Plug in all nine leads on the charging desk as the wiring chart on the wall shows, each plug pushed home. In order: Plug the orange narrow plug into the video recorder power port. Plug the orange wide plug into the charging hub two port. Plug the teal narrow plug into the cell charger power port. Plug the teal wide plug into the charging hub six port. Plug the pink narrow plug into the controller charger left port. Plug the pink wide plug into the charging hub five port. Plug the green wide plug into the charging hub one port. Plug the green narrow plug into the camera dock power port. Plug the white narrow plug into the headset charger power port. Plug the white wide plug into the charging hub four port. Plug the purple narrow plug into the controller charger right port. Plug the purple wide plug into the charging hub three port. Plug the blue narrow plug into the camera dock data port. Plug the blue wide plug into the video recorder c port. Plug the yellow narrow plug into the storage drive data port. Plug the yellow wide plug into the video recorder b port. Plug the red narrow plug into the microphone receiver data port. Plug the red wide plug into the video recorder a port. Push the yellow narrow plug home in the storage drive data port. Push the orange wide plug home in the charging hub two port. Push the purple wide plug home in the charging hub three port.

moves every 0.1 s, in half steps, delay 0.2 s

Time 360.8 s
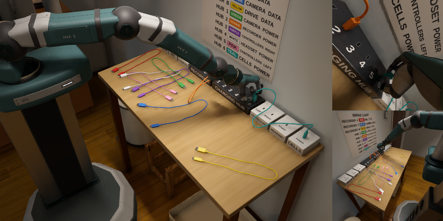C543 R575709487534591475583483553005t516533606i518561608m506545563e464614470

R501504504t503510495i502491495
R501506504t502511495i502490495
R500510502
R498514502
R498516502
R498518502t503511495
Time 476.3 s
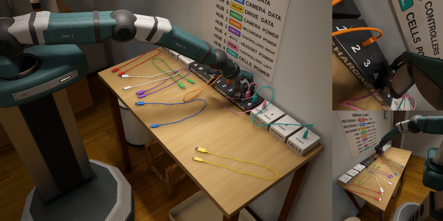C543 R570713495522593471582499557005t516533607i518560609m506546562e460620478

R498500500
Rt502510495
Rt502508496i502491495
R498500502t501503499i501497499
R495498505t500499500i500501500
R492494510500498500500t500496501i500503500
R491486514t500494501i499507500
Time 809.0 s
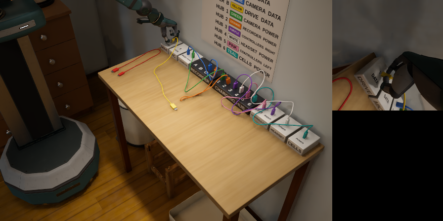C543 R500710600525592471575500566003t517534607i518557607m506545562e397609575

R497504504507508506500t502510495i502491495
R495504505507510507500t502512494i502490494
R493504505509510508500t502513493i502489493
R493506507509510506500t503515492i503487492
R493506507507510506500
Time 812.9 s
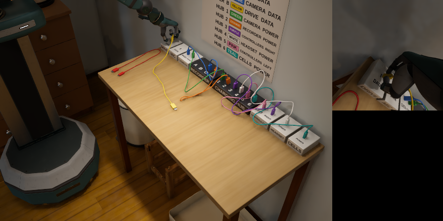C543 R499710602514598483587497550003t517534607i518558607m506545562e398609575

R495506503t502510495i502492496
R495506503t502511495i502490495
R495508505t502512494i502489494
R493508507500498502500t503514493i502488493
R490510508t504515492i503486492
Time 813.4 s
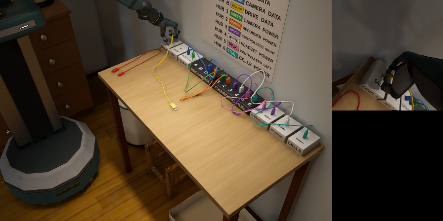C543 R498710602514598483587496550003t516534606i518558608m506545562e398609575

R490512510
R490514510500498500500t503515492
hold
hold
hold
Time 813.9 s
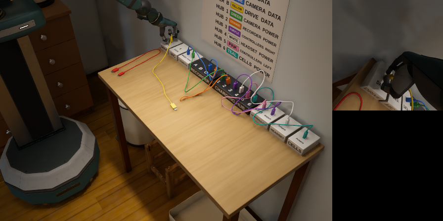C543 R497711603515597483586496551003t516534606i518558608m506546561e397609576

hold
hold
hold
hold
hold
hold
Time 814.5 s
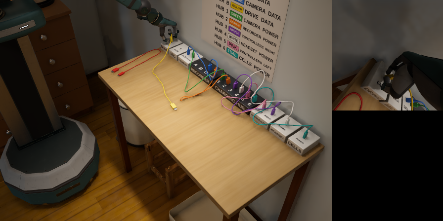C543 R497711603515597483586496551003t516534607i518558608m506546561e397609576

hold
hold
hold
hold
hold
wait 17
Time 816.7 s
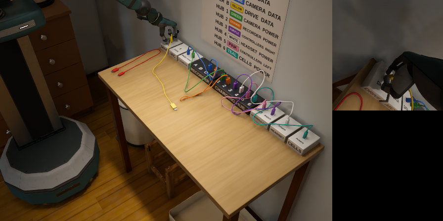C543 R497711603515597483586496551003t516534607i518558608m506546561e397609576

hold
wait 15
R500500500500500500500
hold
hold
hold
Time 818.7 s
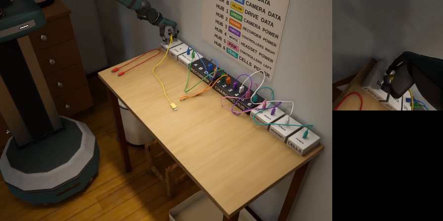C543 R498711603515597483586496551003t516534607i518558608m506546561e397608576

R500500500
hold
hold
hold
hold
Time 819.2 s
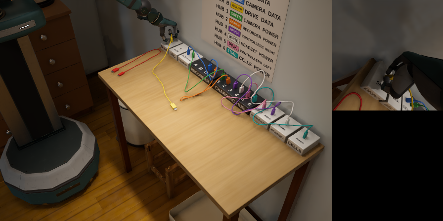C543 R498711603515597483586496551002t516534607i518558608m506546561e397609576

Rt503514492i503488492m500500502
Rt502507496i501494495m500501504
Rt501499500i498502498m500496508
Rt501492502i497512504m500496509
Ri497510503m500498508
Rt500495501m500501505
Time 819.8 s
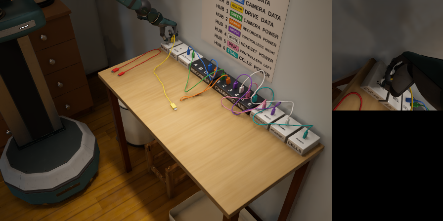C543 R498711603515597483586496551000t518537605i520555605m506543567e397609576

hold
hold
hold
hold
hold
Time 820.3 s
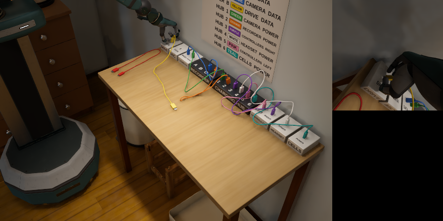C543 R498711603515597483586496551008t518530607i518563608m506543574e397609576

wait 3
R500498502500500502500
hold
R500500502
hold
hold
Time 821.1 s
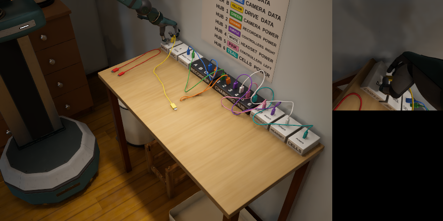C543 R498711604514598483586497551008t518530607i518563608m506543574e397609576

R499504496
R499510494
R502508490500502500500
R506502489
R509498487500502500500
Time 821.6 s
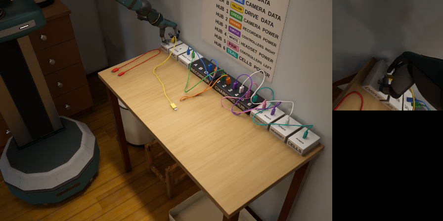C543 R498712603514598483586497550008t518530607i518563608m506543574e398610576

R508498489
R504498493
hold
hold
hold
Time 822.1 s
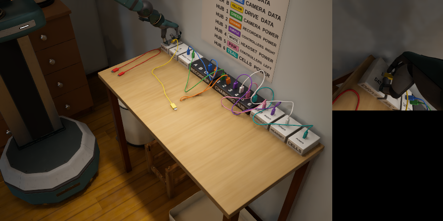C543 R499712601514597482587497549008t518530607i518563608m506543574e398611575

hold
Rm499496496
Rm499499493
Rm499499493
Rm500499494
hold
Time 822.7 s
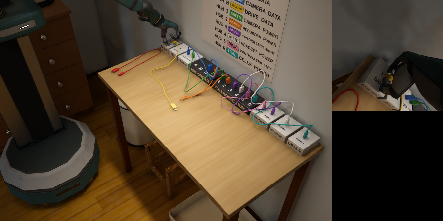C543 R499712600514597482587497549007t518530607i518563607m505542568e398611575

hold
hold
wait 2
R506496491500502500500
R509492484500504500500
R509496484
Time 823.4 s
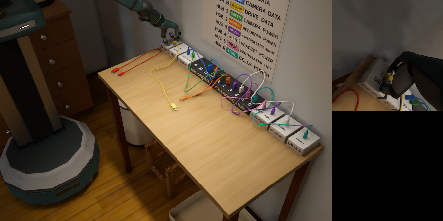C543 R500712600513597482587497549006t518530607i518563607m505540564e398611574

R507500487500502500500
R504502493
hold
hold
hold
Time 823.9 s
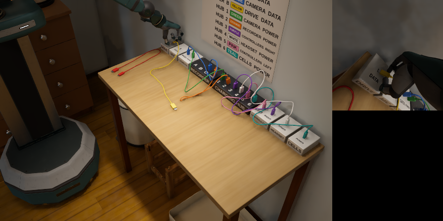C543 R501711597513598482588497547006t518530607i518563607m505540564e398612573

Rt500505500i501495501m501504510
hold
Ri501495500
Ri500499499m500501503
Rt500499498i500498498
Rt500501498i500496498m500500497
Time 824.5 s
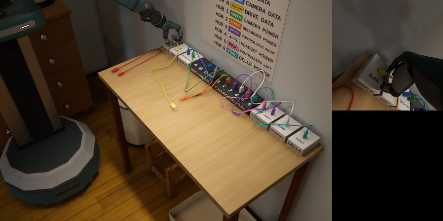C543 R501711597513598482588497547002t518534607i518559609m506544574e398612573

Rt500502498
Ri501496499m500500497
Rt501504499i501496499m500500497
Rt500504499m500500497
Ri500495498m500500497
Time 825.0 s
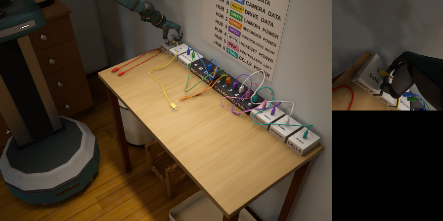C543 R501711597513598482588497547002t518534606i519558608m506544570e398612573

Rm500500497
Rt500504498i501495498m500500497
hold
Rm500500497
hold
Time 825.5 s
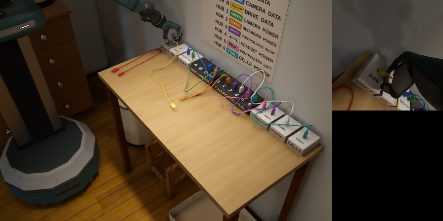C543 R501711597513598482588497547002t518534606i519558608m507544566e398612573

hold
R498502502m500501499
R497504504
hold
R497504504
R495502503
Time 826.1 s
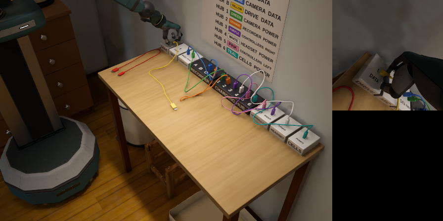C543 R501711597513598482588497547002t517534606i519558608m507545563e398612573

R495498505
R494498507500498500500
R494498507
R494498507
R494500507
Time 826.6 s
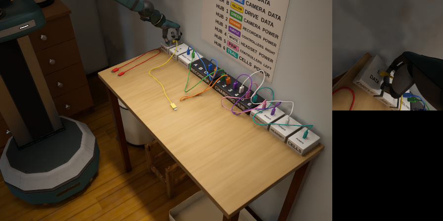C543 R501711598513598483588497548002t517534606i519558608m507545563e398611574

hold
hold
hold
R500502502t502505498i501494496
R499502504498498500500t502510496i502489494m500500501
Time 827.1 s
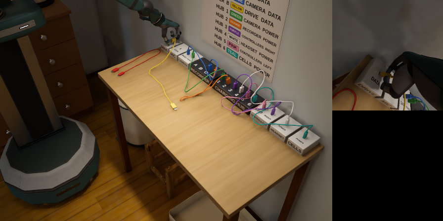C543 R500710599513598483588497548002t517534606i519558608m507545563e398610574

R499504504498496500500t503514493i503486491
R497504504496496499500
R495504505496494499500t503515493i503485491m500500499
R494504507494492499500
R492506509494492499500
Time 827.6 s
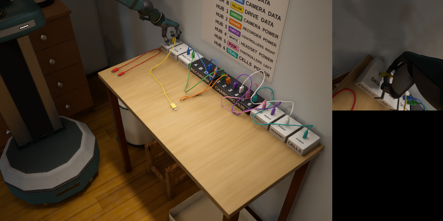C543 R500710600515597481586497551002t517534606i518558608m507545564e398610575

R492508509494492499500
R490508508496492499500
R490510508496494499500
R493510507
hold
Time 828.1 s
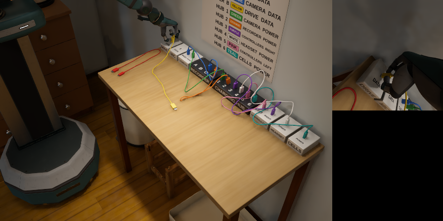C543 R499710602518596478582498557002t517535606i518558609m507545562e397609576

hold
hold
R495508503
hold
R493510503
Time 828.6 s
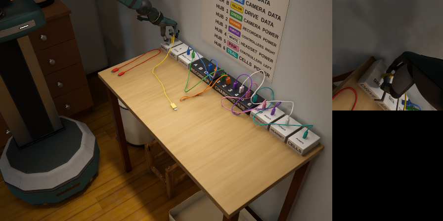C543 R499710602518596478582498557002t517535606i518558609m507545562e397609576

R493512503
R493516503
R494520501
R494522499
R496524499
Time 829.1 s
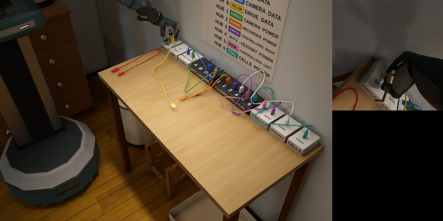C543 R498711603518596478582497557002t516535606i518558609m507545562e397610576

R494522499
R494524499
hold
hold
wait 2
R496512499
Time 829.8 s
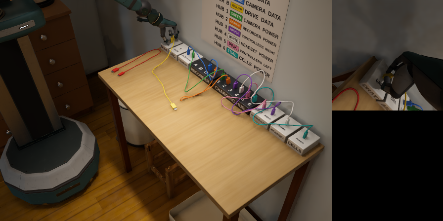C543 R498711602519596478582497557002t516534606i518558609m507545562e397610576

R498502500
R500500500
hold
hold
R497498504t503513493i503486491m500500502
R495496505500498500500t502505496i502495495m500499505
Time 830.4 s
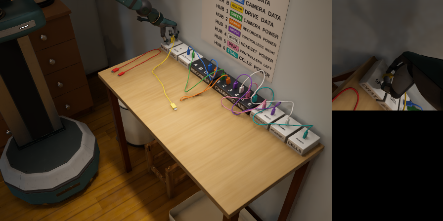C543 R498711602518596478582498557002t516535606i518558609m507545562e397610576

R494494511t501496500i500505498m500501508
R491488514500498500500t501493501i499509499m500499510
R489474514500498500500t500491502i498510500m499500511
R492460511t500494501i499506500m499499506
R494444509t500498500m500500502
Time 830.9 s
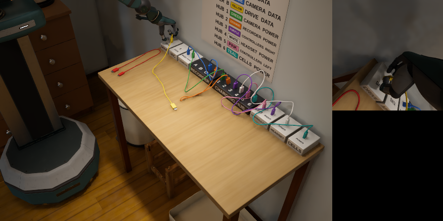C543 R497708605518596478581498559011t517529607i518566608m506544573e397606577

R495438505498498502500t500500499
R490452498489488506500m500500499
R485470493480480510500
R484480491477474514500
R484482489476472516500
